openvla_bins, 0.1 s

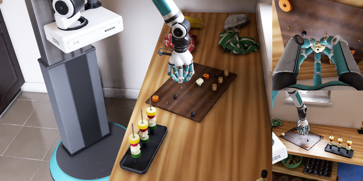R 205 -58 1544, 8 80 59, 98 -19 12, 29, tips 0 -22 147, 22 -7 147, 13 19 147, -13 18 147, -21 -7 146. Base. Camera 1797, -8 -80 -59

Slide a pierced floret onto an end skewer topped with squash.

125 133 110 128 128 128 23 128 128 128 128 128 128 128 128 128 128 128 128 128 128 128 128 128 128
